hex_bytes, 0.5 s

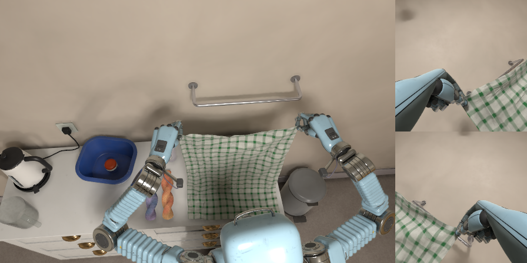R 348 892 558, -29 86 41, -31 -49 82, 0, tips 19 83 125, 19 93 128, 6 69 79, -10 65 58, -22 62 51. L -83 892 528, 23 86 45, -18 49 -85, 0, tips 17 -79 126, 18 -94 128, 7 -71 80, -9 -65 57, -22 -62 51. Camera 2232, -2 86 52, 100 2 0

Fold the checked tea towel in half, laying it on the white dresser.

8597C670481F805806FE88008008008008008008008008008008008008008008008578587197C8825805FFF800800800800800800800800800800800800800800800
